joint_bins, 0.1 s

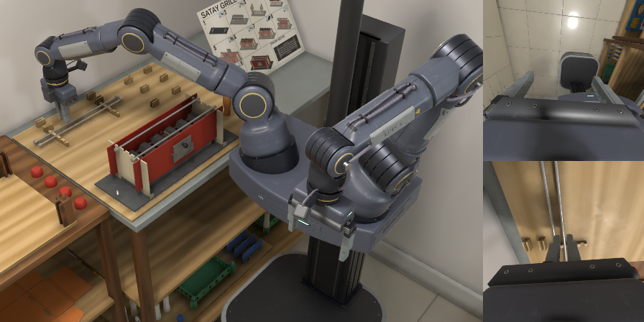R joints 53 45 -25 51 11 67 110, 304 -735 72, 0 0 -100, 1 100 0, 12. L joints -11 6 -1 103 -20 76 17, 387 221 276, 0 0 -100, 0 -100 0, 110. Torso joints 528. Base. Camera 1134 625 1178, -59 -48 -64, -64 77 2

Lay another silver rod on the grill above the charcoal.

132 124 128 135 129 125 122 28 128 128 128 128 128 128 128 255 128 128 128 128
